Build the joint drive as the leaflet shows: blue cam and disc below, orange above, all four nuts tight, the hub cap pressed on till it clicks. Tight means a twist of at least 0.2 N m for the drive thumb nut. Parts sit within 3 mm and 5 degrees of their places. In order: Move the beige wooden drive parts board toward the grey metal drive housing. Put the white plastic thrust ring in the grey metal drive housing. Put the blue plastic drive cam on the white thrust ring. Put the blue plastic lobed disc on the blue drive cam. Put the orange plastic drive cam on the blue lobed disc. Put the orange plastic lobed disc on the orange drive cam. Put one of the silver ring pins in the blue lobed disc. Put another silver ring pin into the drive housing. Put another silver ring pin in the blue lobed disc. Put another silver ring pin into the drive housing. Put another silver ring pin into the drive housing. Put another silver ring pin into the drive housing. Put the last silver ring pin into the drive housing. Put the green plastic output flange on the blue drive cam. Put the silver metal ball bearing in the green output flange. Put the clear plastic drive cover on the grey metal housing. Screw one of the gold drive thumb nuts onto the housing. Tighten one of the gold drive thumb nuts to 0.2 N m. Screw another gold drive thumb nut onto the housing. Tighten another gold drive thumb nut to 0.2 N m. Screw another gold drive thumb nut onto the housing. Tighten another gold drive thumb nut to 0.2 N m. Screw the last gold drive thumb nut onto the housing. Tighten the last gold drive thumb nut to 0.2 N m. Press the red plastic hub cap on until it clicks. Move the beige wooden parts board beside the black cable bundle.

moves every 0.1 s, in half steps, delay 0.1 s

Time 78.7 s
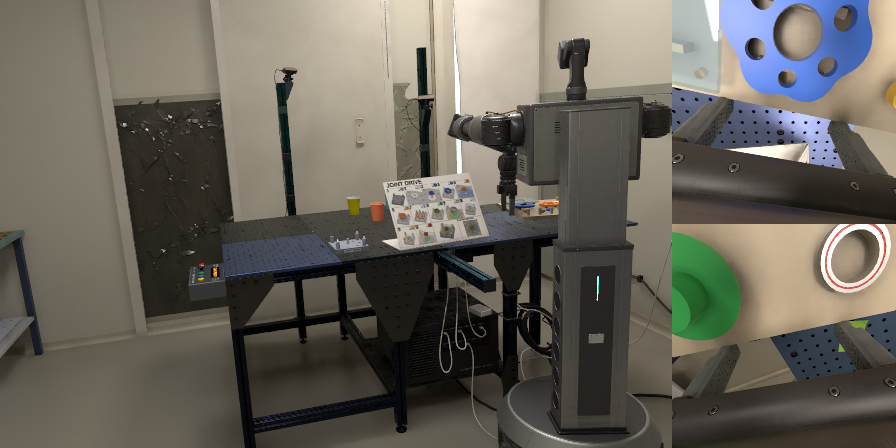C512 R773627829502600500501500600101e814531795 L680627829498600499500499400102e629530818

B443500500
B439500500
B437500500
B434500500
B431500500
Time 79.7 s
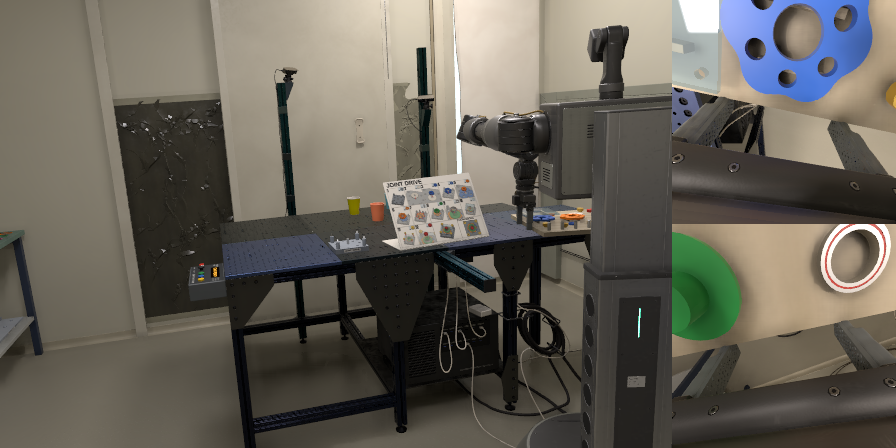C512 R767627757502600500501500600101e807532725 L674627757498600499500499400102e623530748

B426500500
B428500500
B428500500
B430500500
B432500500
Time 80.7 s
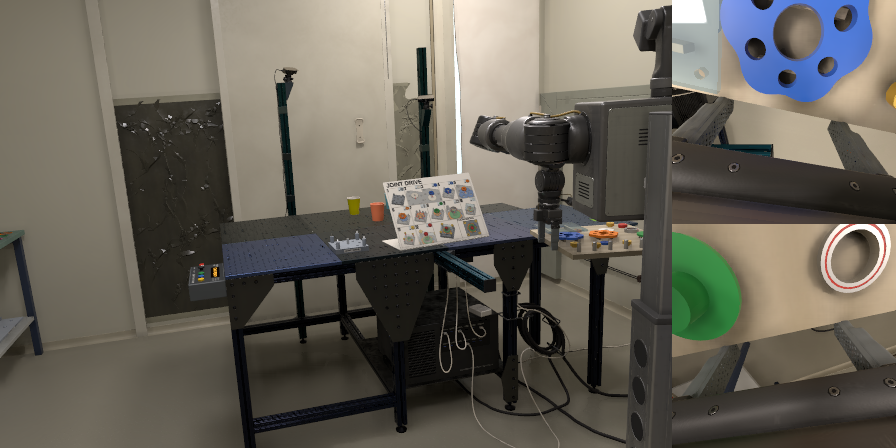C512 R760626682502600500501500600101e801531650 L668626683498600500500500400102e617530673

B452500500
B457500500
B461500500
B467500501
B472500501
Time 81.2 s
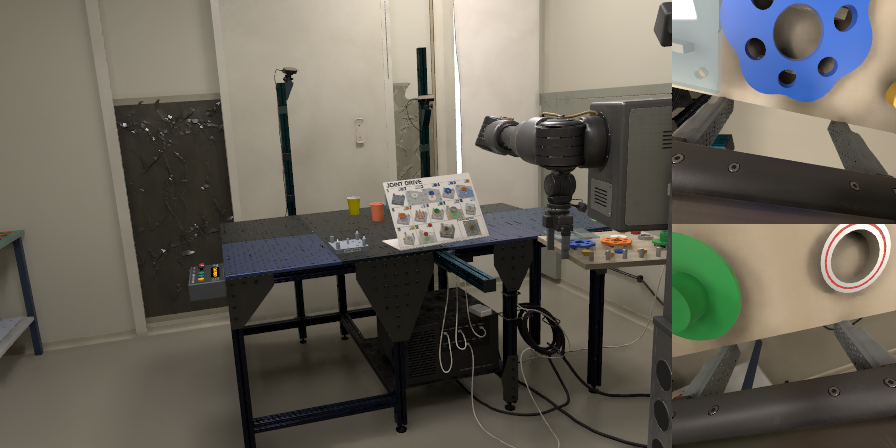C512 R758626658502600500501500600101e799532624 L666626658498600500500500400102e615530647

B477500500
B483500500
B488500500
B494500500
hold
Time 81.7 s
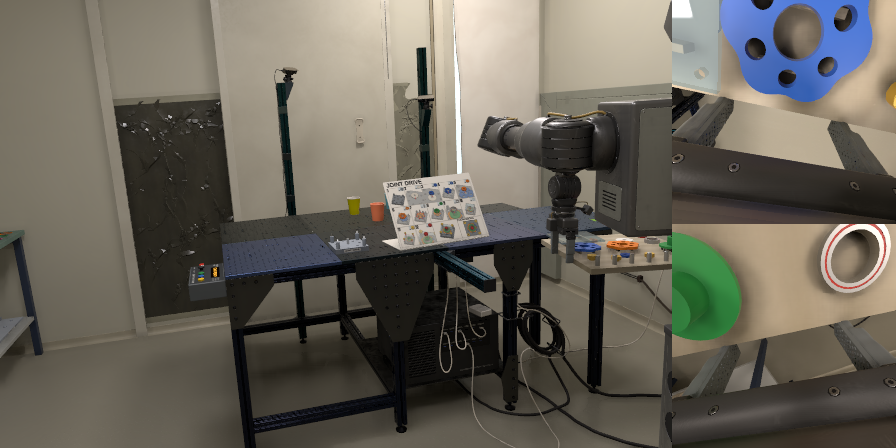C512 R757626648502600500500500600101e798532613 L665626648498600500500500400102e613530636

hold
hold
hold
hold
hold
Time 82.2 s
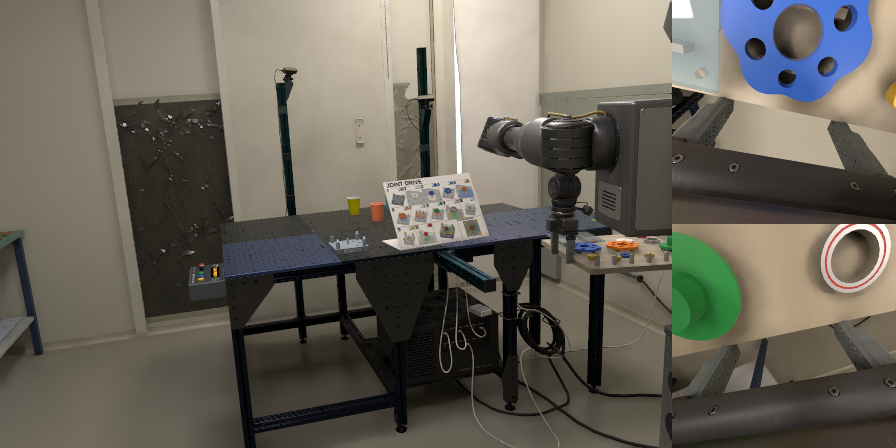C512 R757626648502600500500500600101e798532613 L665627649498600499500499400102e613530635

hold
hold
B501500503
B503500509
B506500517
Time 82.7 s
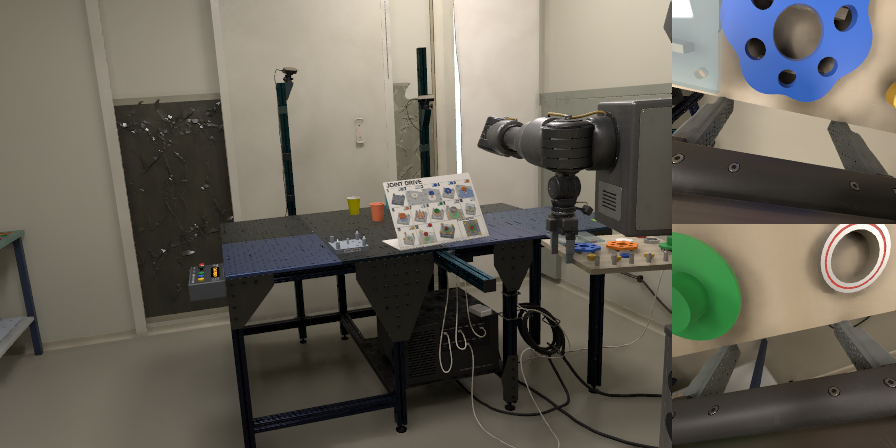C512 R757626649502600500500500600101e797532613 L664627649498600499500500400102e613530635

B509500525
R452486505 L538486502 B512500533
B515501540
B518501546
L538484502 B520501551
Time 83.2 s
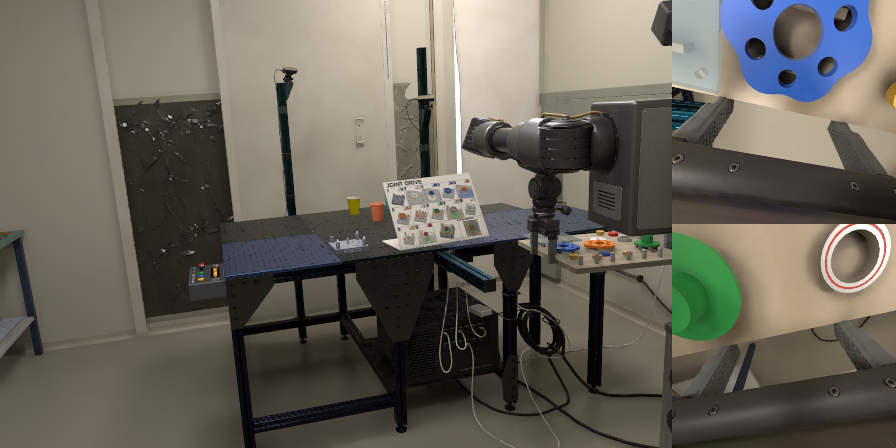C512 R740627663502600500488500599101e787532630 L648627652498600499512500401102e601530633

B522501557
B524501563
B526502567
R454484491498498511500 B528502571
B529502575
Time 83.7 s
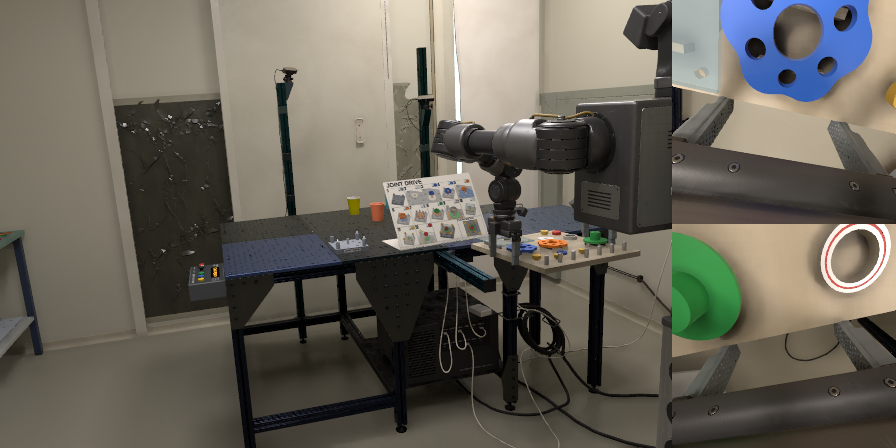C512 R704627685502600500465500594101e759532663 L618627652498600499535500406102e577530623

B530502577
L538484515 B531502580
B531503582
L536484519 B532503584
B532503580
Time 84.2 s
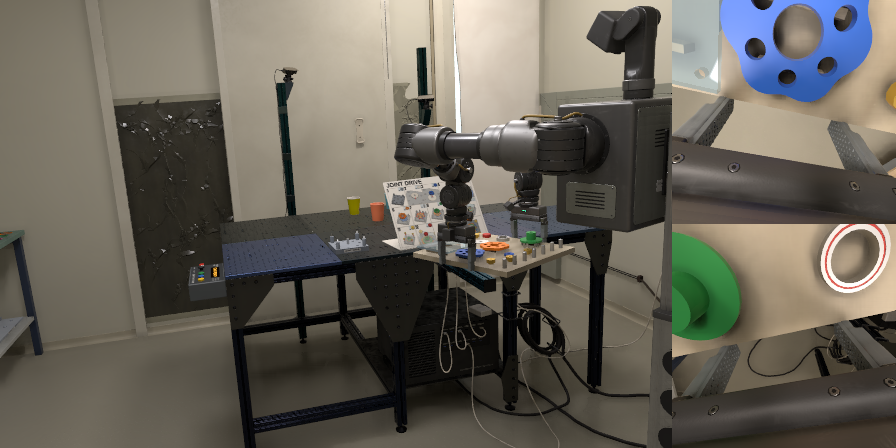C512 R651626700502600501438500578101e710531695 L579627642498600498562500422102e549530603

B531503579
B531503580
B530502576
B529502574
B527502572
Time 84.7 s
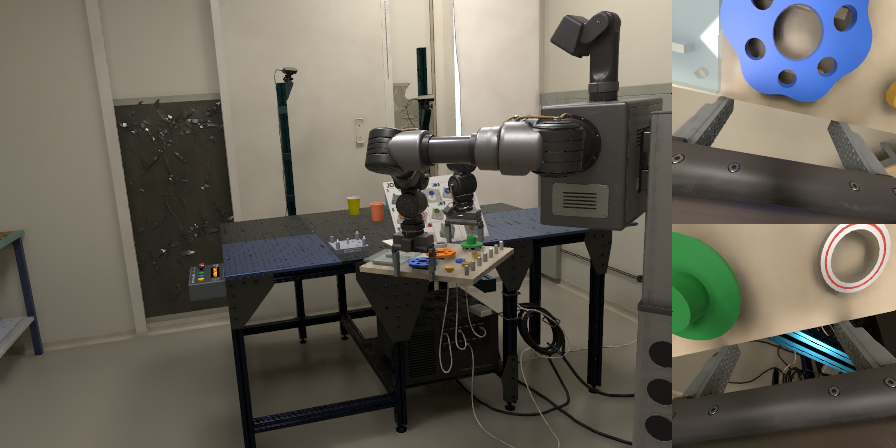C512 R597626699502600502417500556101e654531711 L545627622499600498583500444102e529530575

B526502569
B524502563
B522502556
B520502551
R488486462 L520482542 B517501544
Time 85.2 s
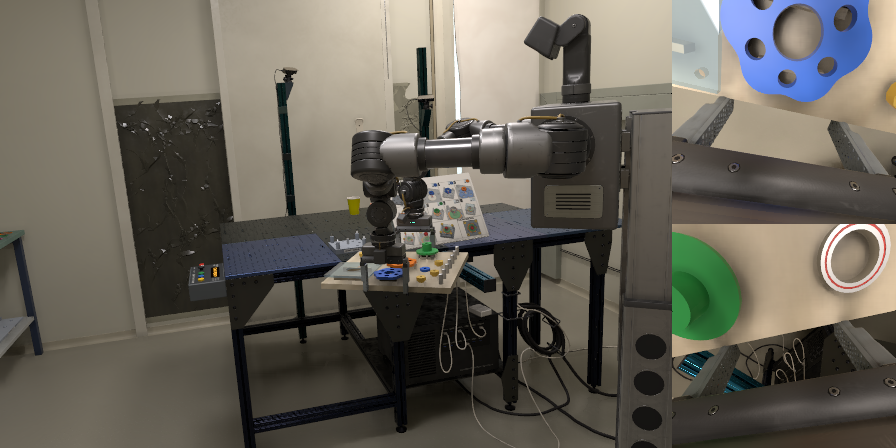C512 R555626685501600502406500534101e606531711 L523627598500600498594500466102e519530547

B515501538
R489484461489500505500 B512501533
R488484459 B509501526
B506501518
R492484461 L516482543 B504501510
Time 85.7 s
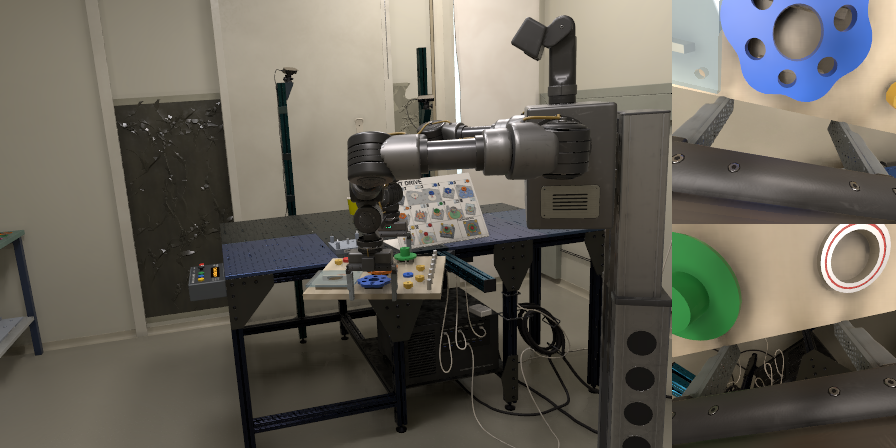C512 R536626675501600502403501523101e581531706 L515627584500600498597500477102e516530532

hold
B500501502
B500501504
B502501506
B503501508
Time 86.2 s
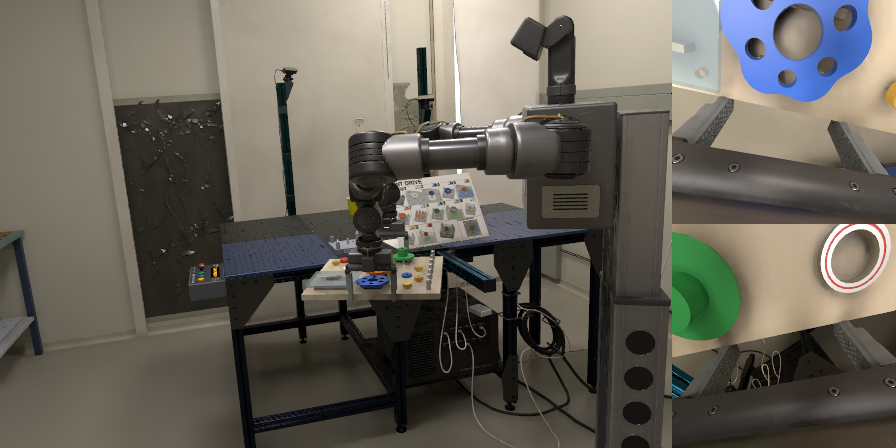C512 R534626674501600502402500521101e577531706 L514626583500600498598500479102e516530531

B503501508
B503501509
B504501510
B505501512
B505501512
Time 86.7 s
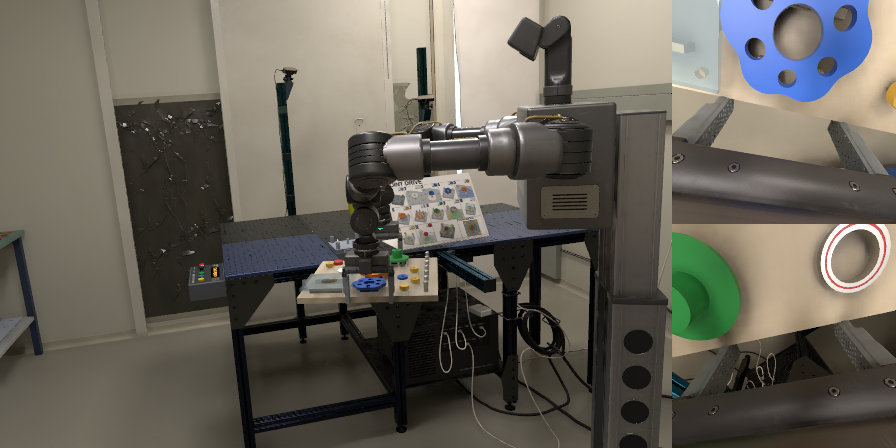C512 R528626670501600502402500518101e571531703 L512626579500600498598500483102e516530526

B505501513
B506501514
B506501516
L507484541 B506501515
B506501516
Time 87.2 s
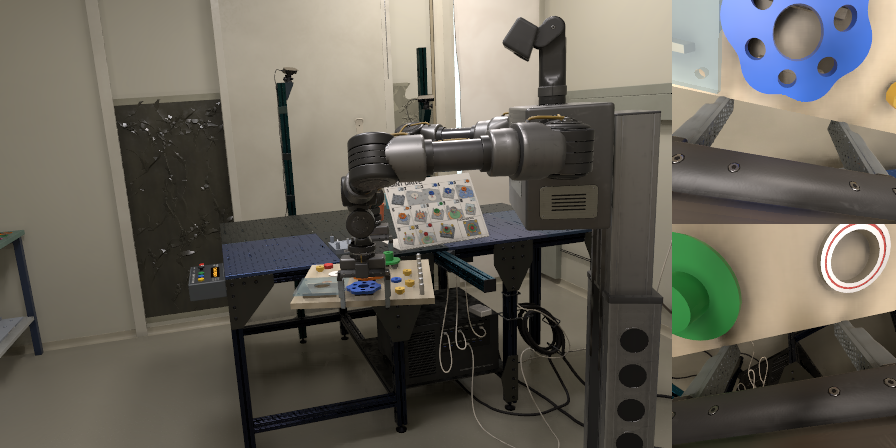C512 R520626664501600502401500512101e561531700 L509627572500600498599500488102e516530520

B507501516
B507501517
B506501516
B506501516
B506501517
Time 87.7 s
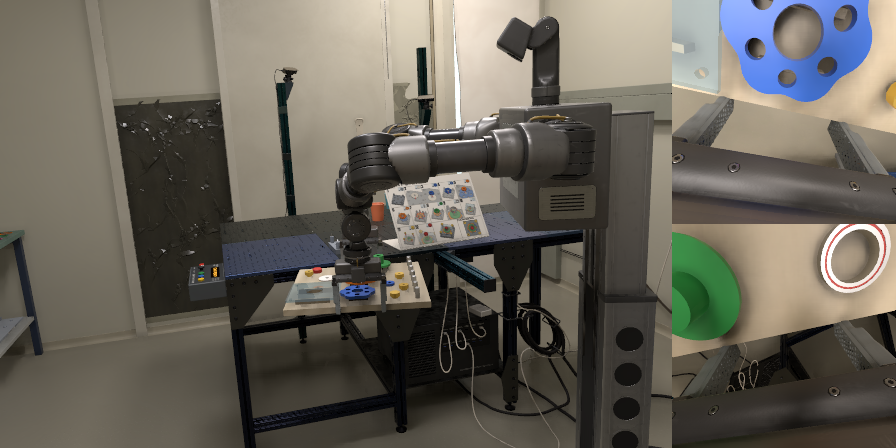C512 R511626656501600502400500506101e550531695 L506627564500600498600500495102e516530513

B506501516
B506501515
B506501514
B505501513
B504501512
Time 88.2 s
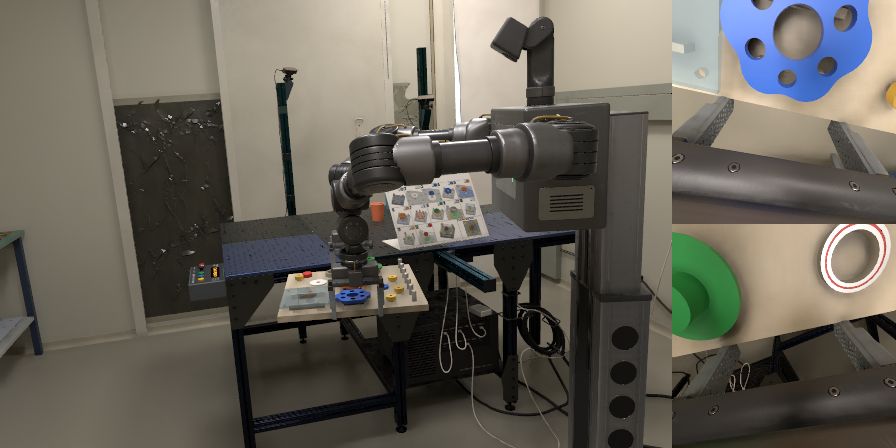C512 R503626649500600502400500500101e539531690 L503627556500600498600500501102e517530506

B504501512
B503501511
B503501509
B502501508
B502501506
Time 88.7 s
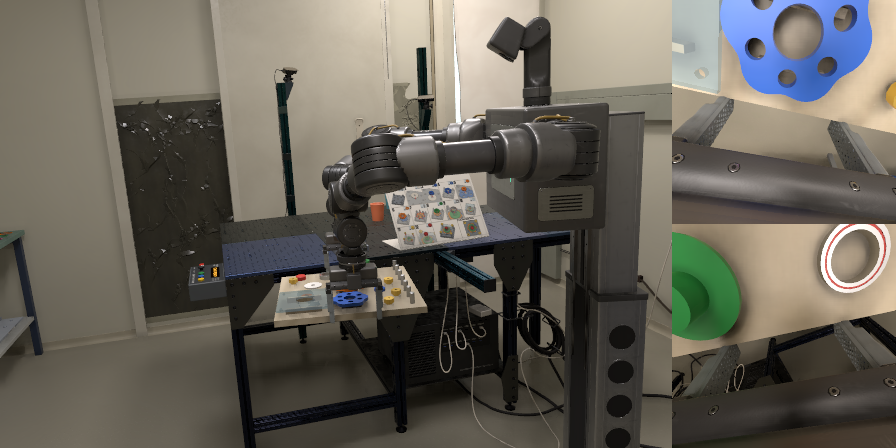C512 R498626644500600502400500496101e533531686 L502627551500600498600500504102e518530501

B501501504
hold
hold
B500501502
hold
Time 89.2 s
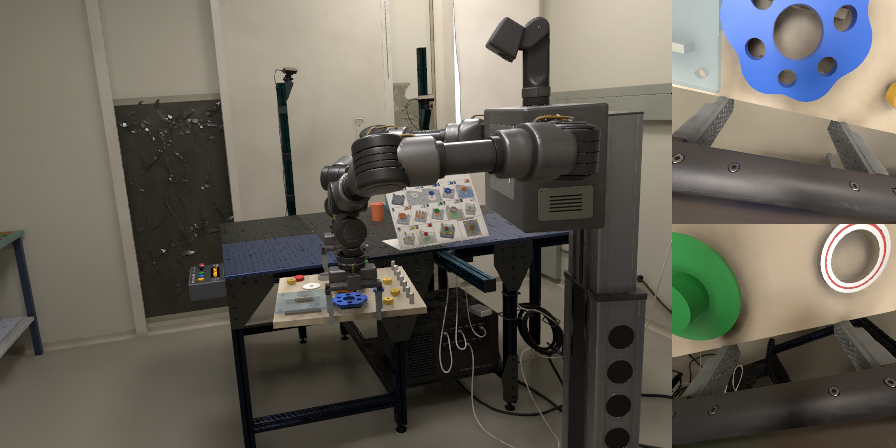C512 R497626643500600502400500495101e531531685 L502627551500600498600500505102e518530500

B501501503
B501501503
B501501503
B501501503
B501501504
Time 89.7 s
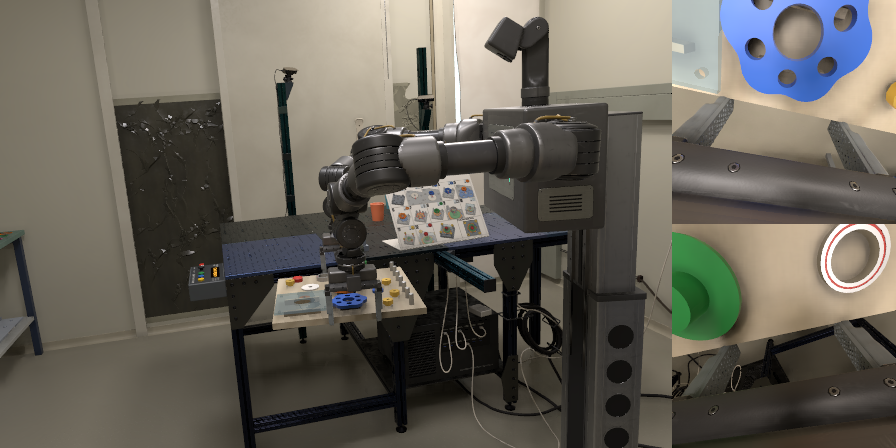C512 R496626642500600502400500494101e529531684 L502627549500600498600500506102e518530499

B501501504
B502501505
B502501506
B502501506
B503501506
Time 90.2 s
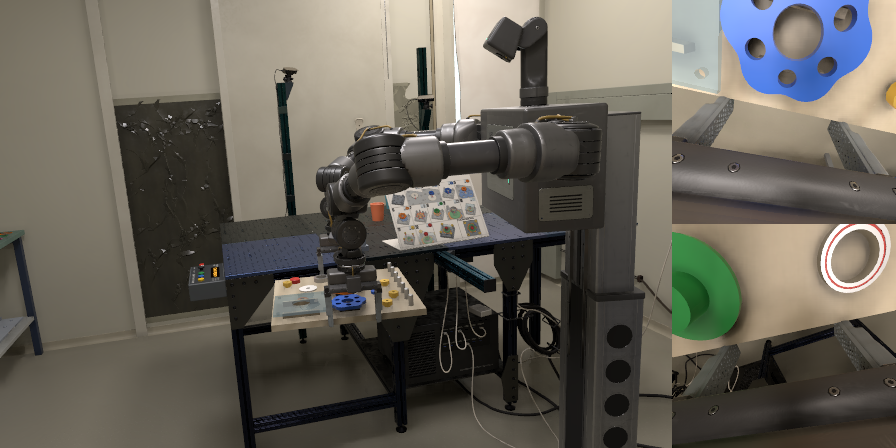C512 R494626639500600502400500492101e526531682 L501627547500600498600500508102e519530497

B503501506
B502501506
B502501507
B503501508
B503501508
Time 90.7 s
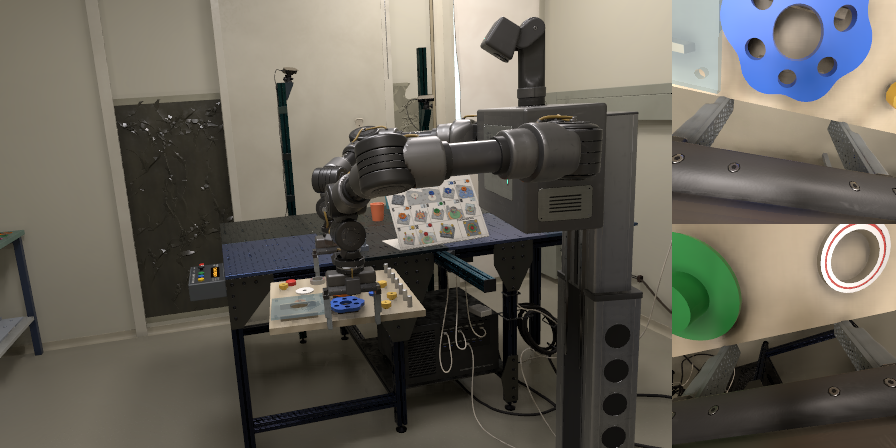C512 R491626635500600502401500489101e522531679 L501627543500600498599500511102e520530494

B503501508
B503501508
B503501509
B503501508
B504501509
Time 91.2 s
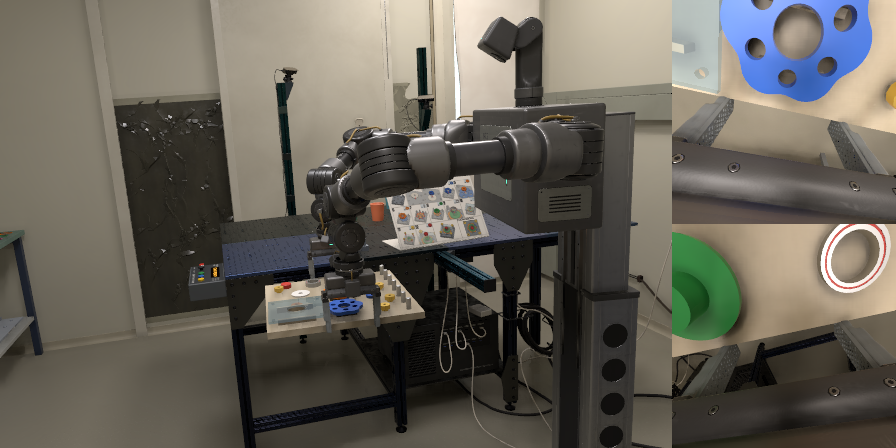C512 R487626631500600502401500486101e517531676 L500627539501600498599500514102e521530491

B504501509
B503501508
B503501508
B503501509
B503501509
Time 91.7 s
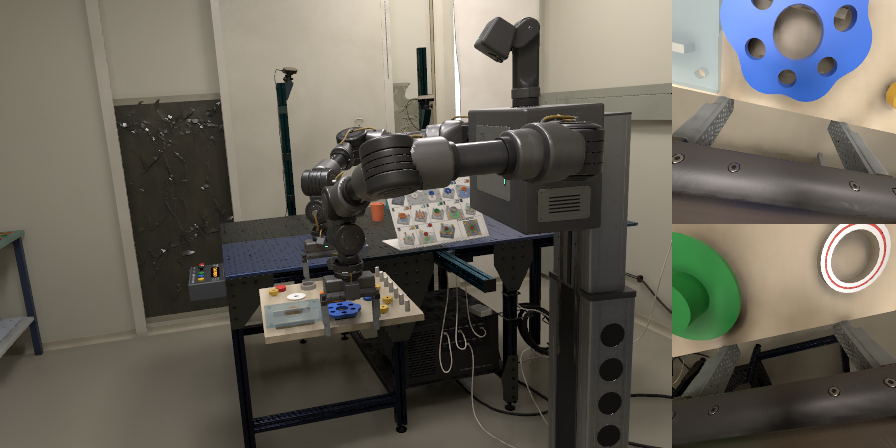C512 R483626626500600502402500483101e512531672 L500627535501600498598500518102e522530487

B503501508
B503501508
B503501508
B503501508
B502501507
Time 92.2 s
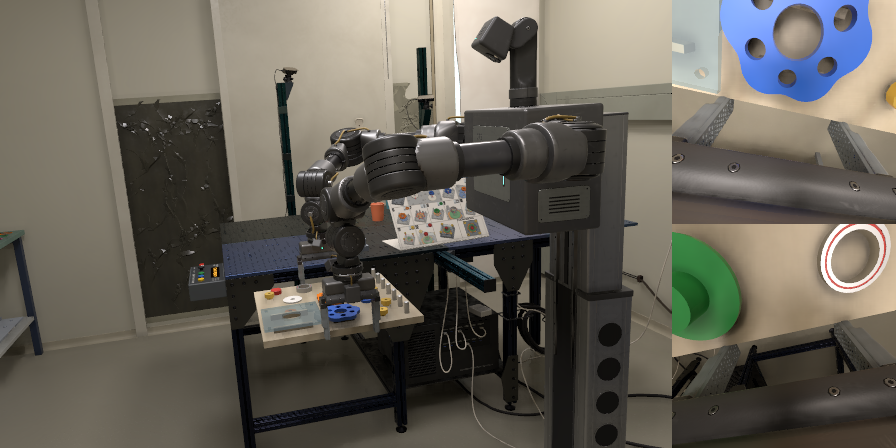C512 R480626621500600502402500480101e507531668 L499627530501600498598500521102e523530483

B502501507
B502501507
B502501506
B502501506
B502501506
